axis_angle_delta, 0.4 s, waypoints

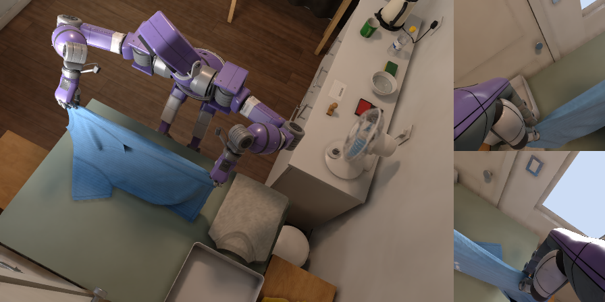R 423 -297 1120, 1 4 -100, 100 -1 1, 0, tips 16 31 123, 21 46 124, 3 45 124, -13 47 122. L 431 304 1119, 1 -5 -100, -100 -1 -1, 1, tips 15 -31 124, 21 -46 124, 2 -46 125, -13 -47 122. Base. Camera 916 343 2426, -42 -3 -91, -41 90 16

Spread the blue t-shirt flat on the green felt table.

right position: -4.1 0.0 -1.3; rotation: 0.31 0.95 0.00 4.0; thumb: 0.3 3.0 -1.3; index: -0.2 -1.9 -0.9; middle: 0.2 -0.8 -0.5; ring: 0.0 0.0 0.0
left position: -4.0 0.0 -1.4; rotation: -0.26 0.97 -0.01 3.8; gripper: 0.0; thumb: 0.4 -3.5 -1.6; index: -0.2 1.8 -1.0; middle: 0.2 0.9 -0.6; ring: 0.0 -0.1 0.0
base: 0.0 0.0 0.0
